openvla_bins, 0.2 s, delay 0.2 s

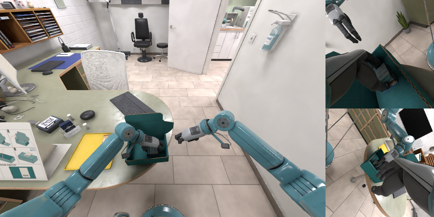R 112 164 553, -10 53 84, -99 3 -13, 30, tips 15 24 124, 21 69 126, 4 69 125. L -56 229 602, -1 66 75, -99 7 -8, 55, tips 14 -11 124, 21 -81 125, 4 -81 126. Base. Camera 1376, 0 -72 -70

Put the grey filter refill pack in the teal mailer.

128 128 128 128 128 128 81 128 128 128 128 128 128 128 128 128 128 128 128 128 128 128 167 128 131 128 128 125 128 128 125 128 128 128 128
